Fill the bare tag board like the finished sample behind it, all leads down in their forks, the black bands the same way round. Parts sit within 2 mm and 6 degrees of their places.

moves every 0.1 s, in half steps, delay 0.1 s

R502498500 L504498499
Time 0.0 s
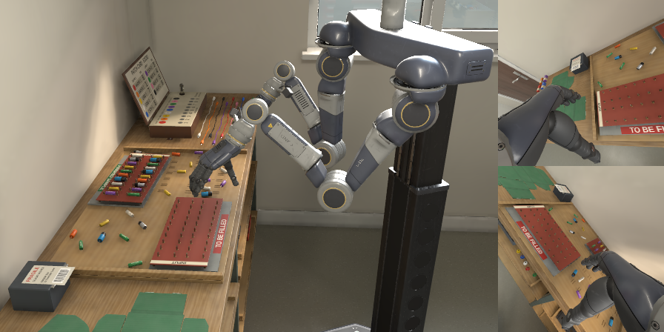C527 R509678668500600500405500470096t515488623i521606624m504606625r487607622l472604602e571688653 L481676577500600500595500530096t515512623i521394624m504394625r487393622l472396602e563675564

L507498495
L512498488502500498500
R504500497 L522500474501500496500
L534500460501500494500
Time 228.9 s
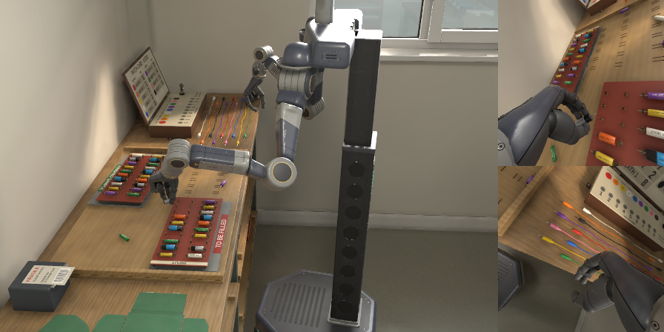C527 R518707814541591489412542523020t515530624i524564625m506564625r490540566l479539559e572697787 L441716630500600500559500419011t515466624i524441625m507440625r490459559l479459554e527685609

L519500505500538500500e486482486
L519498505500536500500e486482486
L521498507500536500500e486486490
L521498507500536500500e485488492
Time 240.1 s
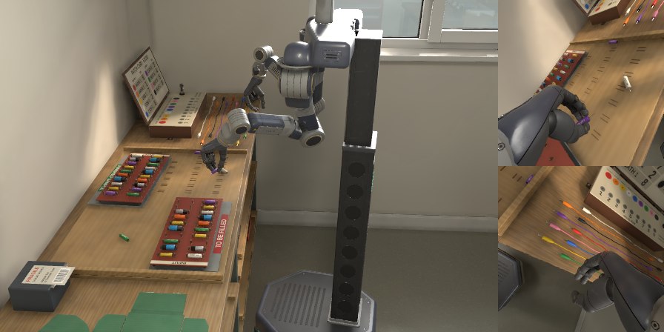C527 R518707815541591489412542523020t515530624i524564625m506564625r490540566l479539559e572697787 L475715682499600500579501439009t515465624i523441626m507442625r490459559l479460554e558690694

L481500456502526500500e460550359
L484500464500522500500e474530360
L485502468500522500500e480514335
L482504460500526500500e476494318
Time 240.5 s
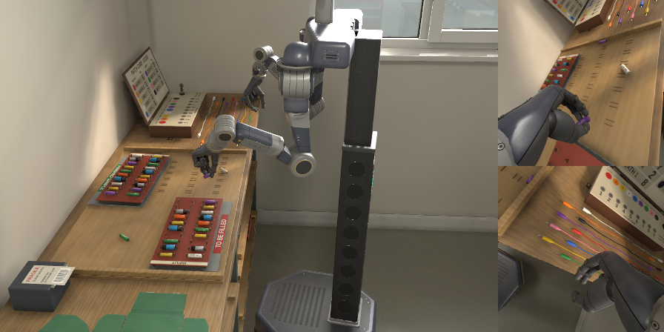C527 R518707814541591489412542523020t515530624i524564625m506564625r490540566l479539559e572697787 L471715674500600501566501425009t515465624i523441626m507442625r490459559l479460554e549702663

L474500451502532500500
L467498444502534502500
L465498445502536502500
L467498446500536502500
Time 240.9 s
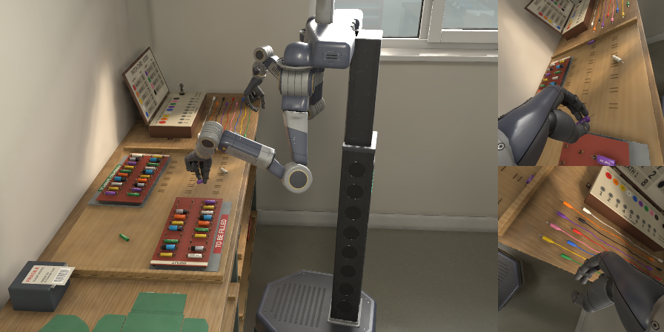C527 R518707814541591489412542523020t515530624i524564625m506564625r490540566l479539559e572697787 L465716663501600500545500411009t515465624i523441626m507442625r490459559l479460554e541698629

L469498446500536502500e450452425
L471498446500536502500
L471498446500536500500
L475504453500536500500
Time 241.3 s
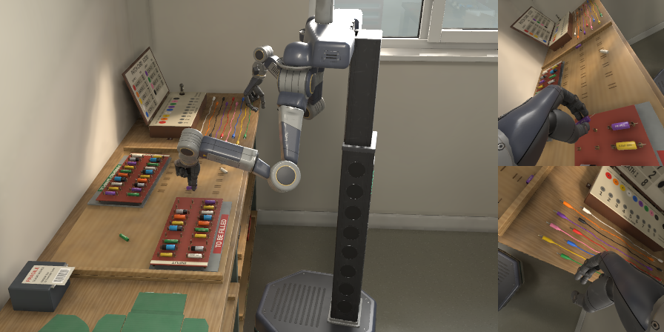C527 R518707814541591489412542523020t515530624i524564625m506564625r490540566l479539559e572697787 L457716651500600500519500402009t515465624i523441626m507442625r490459559l479460554e530689613

L478510463500534502500
L486520474500524502500
L494532485500516500500
L499530492t500494498m499503499r500499499
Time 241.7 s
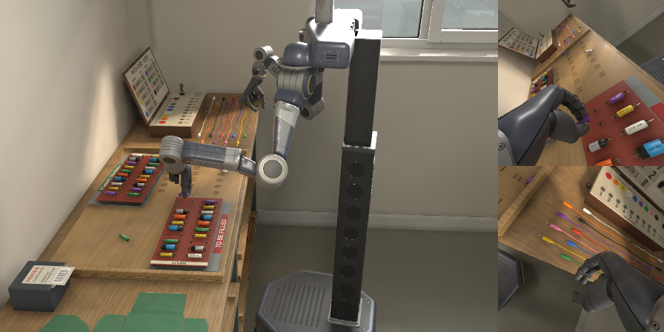C527 R518707814541591489412542523020t515530624i524564625m506564625r490540566l479539559e572697787 L452718642500600501495501400009t515465624i523441626m507442625r490459559l479460554e521682608

L500518498
L502508500
hold
hold
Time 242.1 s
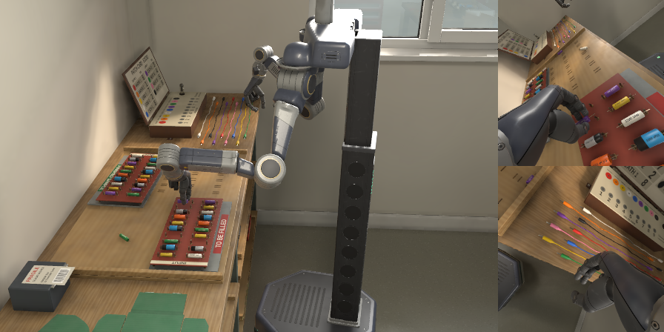C527 R518707814541591489412542523020t515530624i524564625m506564625r490540566l479539559e572697787 L452723641500600501491501400008t514465624i523441626m506442625r490459559l479460553e520682609

hold
hold
L502498502
L503498504
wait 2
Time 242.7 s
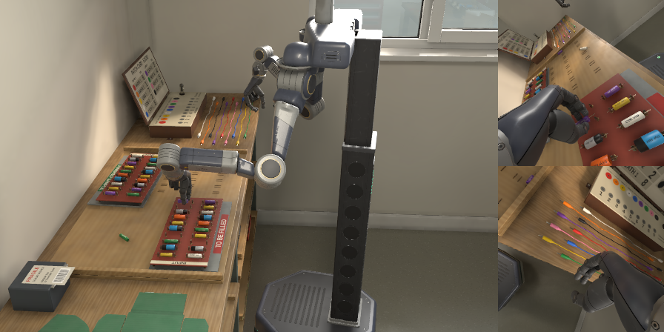C527 R518707814541591489412542523020t515530624i524564625m506564625r490540566l479539559e572697787 L452723642500600501492501400008t514465624i523441626m506442625r490459559l479460553e520682609

hold
L504504497500504500500
L504510497500508500500
L504516499
L502516500
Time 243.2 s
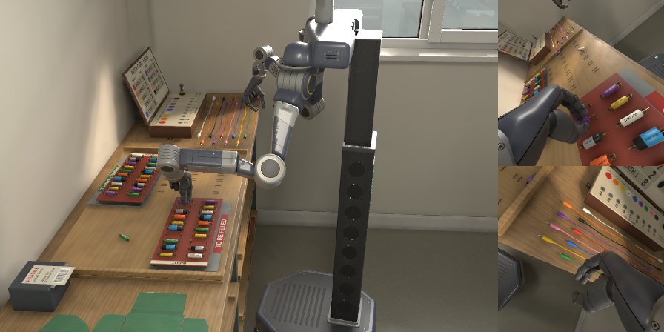C527 R518707814541591489412542523020t515530624i524564625m506564625r490540566l479539559e572697787 L452724641500600501489501401008t514465624i523441626m506442625r490459559l479460553e520682609

L502514500
L502510500
L502506500
L502504500
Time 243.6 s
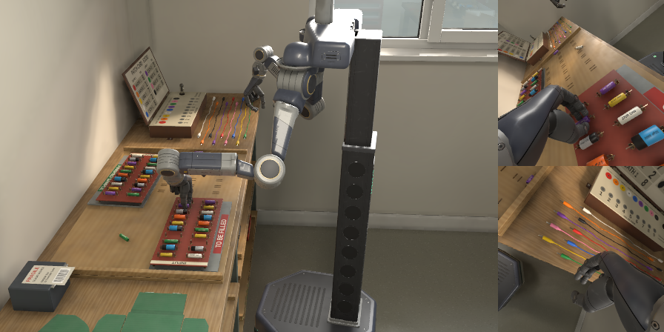C527 R518707814541591489412542523020t515530624i524564625m506564625r490540566l479539559e572697787 L452728642500600501488501401008t514465624i523441626m506442625r490459559l479460553e520683610

hold
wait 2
Lt500497500i500501500m500502500
Lt500501500i500501500m500501500
Lt500502500i500498500m500498500
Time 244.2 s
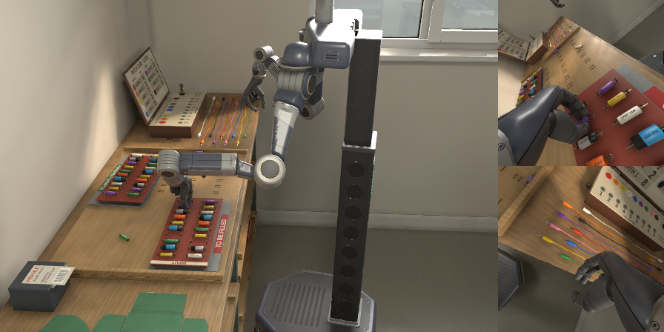C527 R518707814541591489412542523020t515530624i524564625m506564625r490540566l479539559e572697787 L452728642500600501488501401009t514465624i523441626m506442625r490459559l479460553e520683610

Lt500503500i500497500m500497500
hold
Li500498500m500498500r500500501l500500501
Lm500498500r500500503l500500502
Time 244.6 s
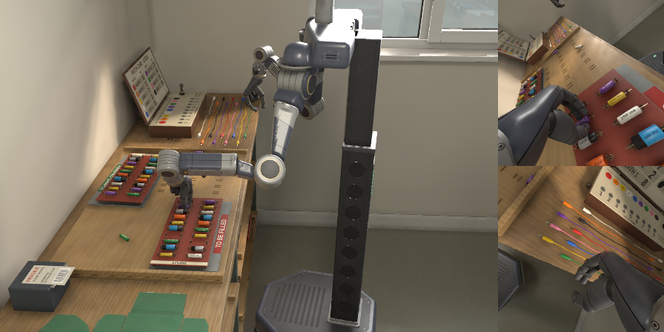C527 R518707814541591489412542523020t515530624i524564625m506564625r490540566l479539559e572697787 L452728641500600501488501401014t514468624i524438626m506439625r490459559l479460553e520683610

Lt501501500r500500504l500500503
L502496500l500500503
L502492500r499500503
L502484500l500500502
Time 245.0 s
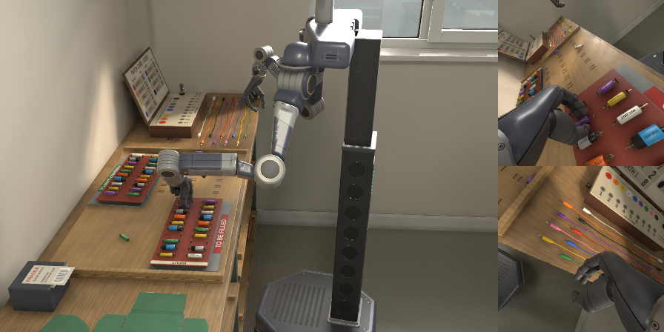C527 R518707814541591489412542523020t515530624i524564625m506564625r490540566l479539559e572697787 L452728641500600501488501401016t515469624i523438626m506437625r490459562l478460556e520683610

L502476500r500500502e496490490
L503468504500498500500e498490488
L504462510500494500500r500501501l500501501
L501462520500486500500r500501501
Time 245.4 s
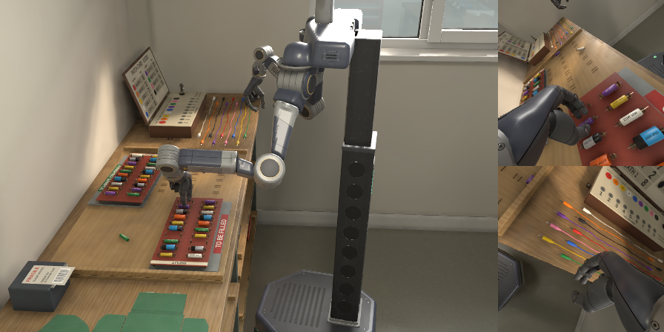C527 R518707814541591489412542523020t515530624i524564625m506564625r490540566l479539559e572697787 L452723642500600501489501401016t515469624i523438626m506437625r490459564l478460558e520682608

L501464534500476500500
L502472552502468500500r500500501l501501501
L502482566502464500500
L503490572500464500500
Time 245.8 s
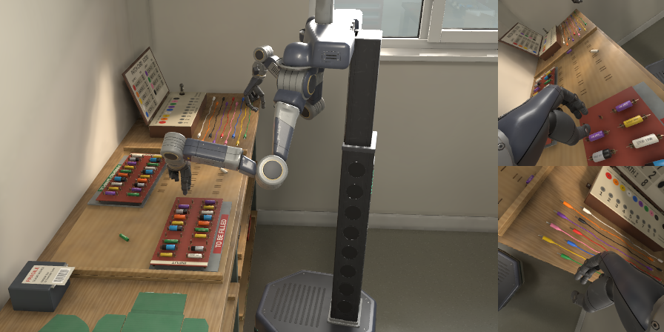C527 R518707814541591489412542523020t515530624i524564625m506564625r490540566l479539559e572697787 L452716649500600501506501400016t515469624i523438626m506437625r490460565l478461559e522684610

L503496574500464500500
L501498575502464502500e515524532
L501498575502464502500
L503498574500464500500
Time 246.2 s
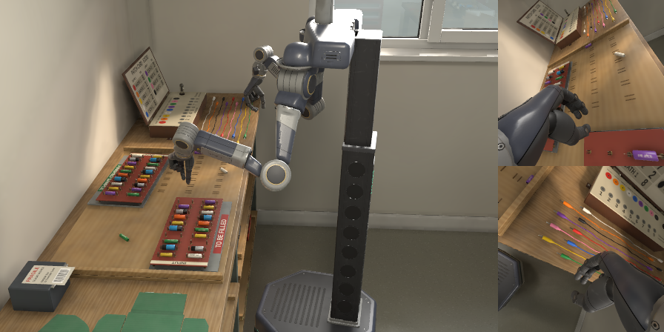C527 R518707814541591489412542523020t515530624i524564625m506564625r490540566l479539559e572697787 L452715665500600501533501405016t515469624i523438626m506437625r490460566l479461560e526690617

L504500576500464500500
L501498575502464500500
L503498574502464500500
L503498574500464502500
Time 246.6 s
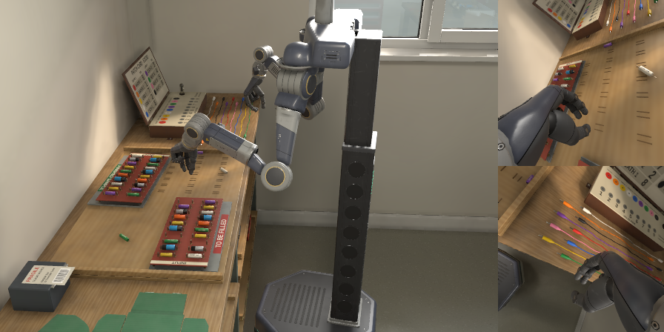C527 R518707814541591489412542523020t515530624i524564625m506564625r490540566l479539559e572697787 L452715682500600502557501418016t515469624i523437626m506437625r490460566l479461560e527695625

L501500575500464502500
L501500573500464502500
L501498573502464502500e466498528
L501498573502462500500
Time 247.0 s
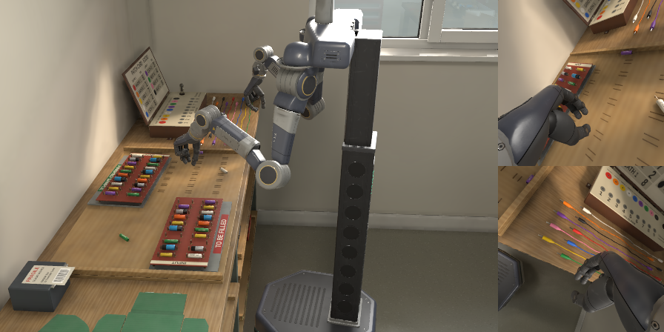C527 R518707814541591489412542523020t515530624i524564625m506564625r490540566l479539559e572697787 L452715699499600501577502436016t515469624i523437626m506437625r490460566l479461560e524697633

L501500573500462500500
L503500572500464500500
L503498572500464502500
L501498575502464502500
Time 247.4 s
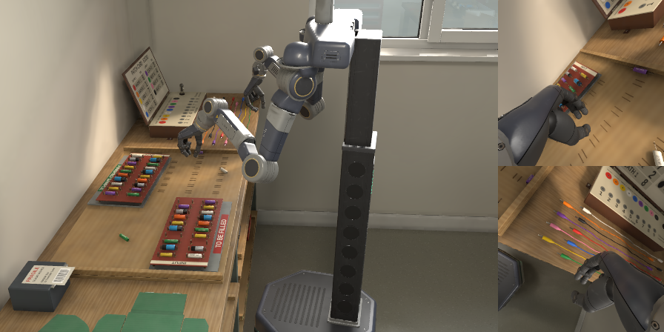C527 R518707814541591489412542523020t515530624i524564625m506564625r490540566l479539559e572697787 L452715715498600501591502460016t515469624i523437626m506437625r490460566l479461560e513695641

L501498575502464500500
L503502574500464500500e445468573
L503508574500464502500
L501516575502464502500
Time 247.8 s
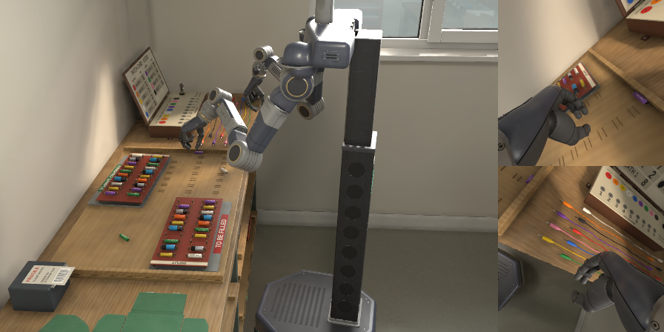C527 R518707814541591489412542523020t515530624i524564625m506564625r490540566l479539559e572697787 L452715732498600500599502486016t515469624i523437626m506437625r490460566l479461560e501690656

L503530574502464502500
L504538566500464502500
L502540554500466500500
L502532540502472500500
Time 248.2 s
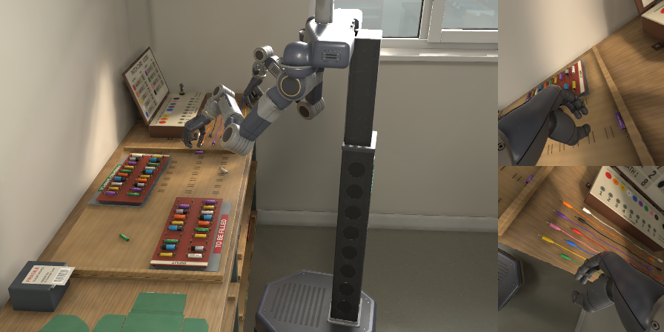C527 R518707815541591489412542523020t515530624i524564625m506564625r490540566l479539559e572697787 L452721748497600500599503514016t515469624i523437626m506437625r490460566l479461560e497683675

L502522524502482500500
L502512510500490500500
hold
hold
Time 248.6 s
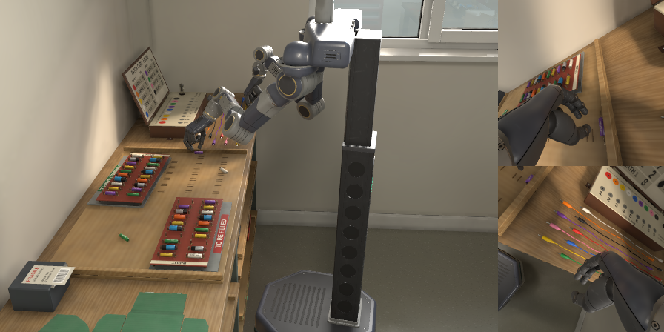C527 R518707815541591489412542523020t515530624i524564625m506564625r490540566l479539559e572697786 L452727755497600499596503529016t515469624i523437626m506437625r490460566l479461560e498679685

hold
hold
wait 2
L501500496
hold
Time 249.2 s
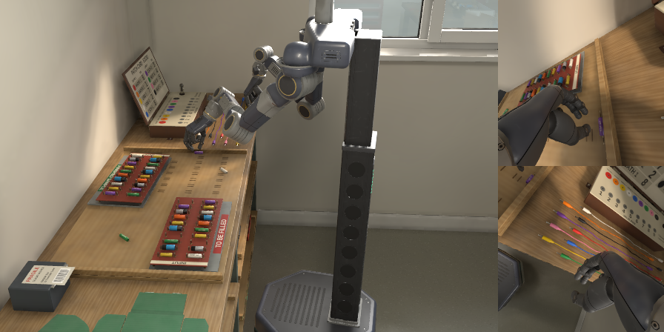C527 R518707815541591489412542523020t515530624i524564625m506564625r490540566l479539559e572697786 L452727754497600499596503529016t515469624i523437626m506437625r490460566l479461560e498679685

hold
hold
Lt500508500i500492500m500492500
Lt500517500i500483500m500484500
Lt500520500i500480500m500480500
